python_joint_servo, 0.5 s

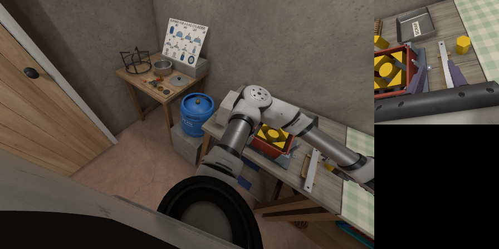R joints 6 96 98 111 135 87 -100, 620 -470 953, 69 -27 -67, -37 -93 0, 47. Torso joints 648. Base. Camera 241 24 1433, 59 20 -79, 32 -95 0
arm.servo_j([0.113, 1.674, 1.710, 1.929, 2.353, 1.521, -1.746])
arm.gripper.move(0.047)
torso.move(0.648)
base.move(0.000, 0.000, 0.000)

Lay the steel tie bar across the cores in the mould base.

arm.servo_j([0.203, 1.563, 1.850, 1.789, 2.492, 1.429, -1.810])
